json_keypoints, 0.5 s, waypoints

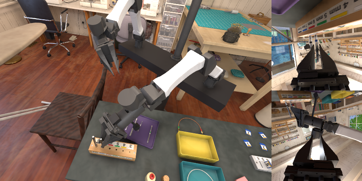R 550 -5 210, 34 92 -19, -87 39 29, 21. L 744 151 77, 89 -15 -42, 16 99 0, 15. Camera 821 329 547, -55 -43 -72, -69 72 9
{"right": {"points": [508.2, -115.0, 232.8, 567.3, -12.7, 203.6, 531.8, 3.1, 215.5]}, "left": {"points": [636.5, 168.2, 127.6, 746.6, 167.9, 76.8, 740.9, 133.4, 76.7]}}

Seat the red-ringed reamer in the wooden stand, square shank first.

{"right": {"points": [505.4, -114.4, 233.7, 566.3, -13.4, 201.1, 525.5, 5.2, 217.7]}, "left": {"points": [634.4, 168.6, 122.2, 744.0, 168.2, 70.2, 738.4, 134.0, 70.2]}}
